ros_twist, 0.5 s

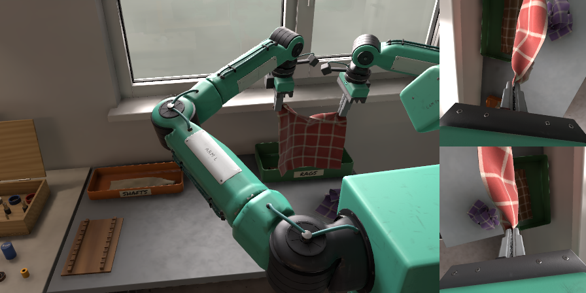R 643 -81 312, 23 8 -97, 97 -5 23, 2. L 656 124 346, 24 0 -97, -97 5 -24, 2. Base. Camera -316 417 829, 85 -10 -52, -14 -99 -4

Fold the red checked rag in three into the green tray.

right_twist: {linear: {x: 0.133, y: -0.052, z: -0.005}, angular: {x: 0.00, y: -0.12, z: -0.01}}
right_gripper: {position: 0.004}
left_twist: {linear: {x: 0.131, y: -0.039, z: -0.005}, angular: {x: -0.01, y: -0.12, z: 0.00}}
left_gripper: {position: 0.002}
cmd_vel: {linear: {x: 0.000, y: 0.000}, angular: {z: 0.000}}
